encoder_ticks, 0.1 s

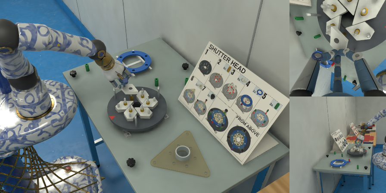R joints 92 33 89 135 -39 28 -149, 443 -34 137, 38 21 -90, -92 19 -34, 2, tips 0 -8 146, 8 5 146, -9 5 146. Torso joints 534. Base. Camera 278 -1025 994, 18 70 -69, 96 -29 -4
3096,2423,3061,3583,1602,2363,357,2,0,-8,146,8,5,146,-9,5,146,534,0,0,2048

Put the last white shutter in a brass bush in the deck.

3063,2412,3013,3598,1582,2323,376,0,0,0,141,-4,-3,138,3,-2,139,534,0,0,2048
